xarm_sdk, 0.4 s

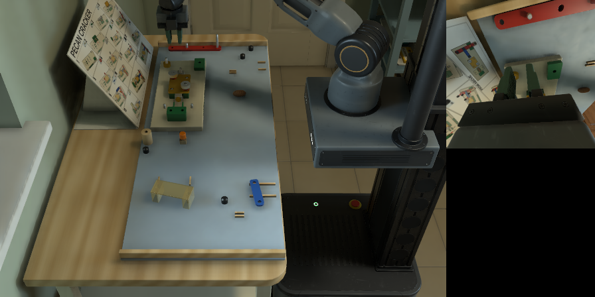R 586 -307 105, 0 0 -100, -100 -1 0, 22. Base. Camera 375 1151 1025, 3 -71 -70, -100 -2 -2
arm.set_servo_cartesian([586.2, -306.8, 104.6, 179.9, -0.2, -89.7])
arm.set_gripper_position(203)
base.move(0.0, 0.0, 0.0)

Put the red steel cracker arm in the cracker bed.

arm.set_servo_cartesian([559.0, -363.0, 67.6, 180.0, 0.2, -89.5])
